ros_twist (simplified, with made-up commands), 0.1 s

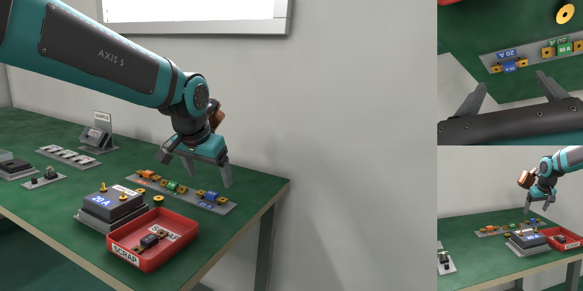R 771 -206 78, 42 -14 -90, 30 95 -1, 92. Camera 163 -385 359, 92 24 -31, 27 -96 4

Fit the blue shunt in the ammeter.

twist: {linear: {x: 0.003, y: -0.006, z: -0.044}, angular: {x: 0.00, y: 0.00, z: 0.00}}
gripper: {position: 0.092}
